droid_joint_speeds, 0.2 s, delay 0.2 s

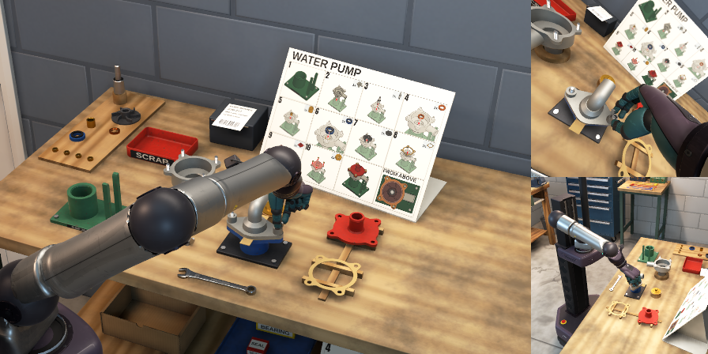R joints 70 50 70 88 -30 43 -24, 584 -152 94, -4 6 -100, 93 36 -1, 9, tips 15 35 124, 23 60 125, 6 57 124, -10 40 60, -21 40 54. Torso joints 599. Base. Camera -594 -1039 1187, 65 51 -56, 63 -78 2

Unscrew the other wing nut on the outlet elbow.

[-0.35, 0.46, 0.19, -0.76, 0.14, 1.02, -0.96, 0.87, 0.000, -0.005, 0.002, 0.000, 0.000, 0.000, 0.000, 0.000, 0.000, 0.000, 0.005, 0.007, 0.000, 0.000, 0.007, 0.000, 0.000, 0.000, 0.00]
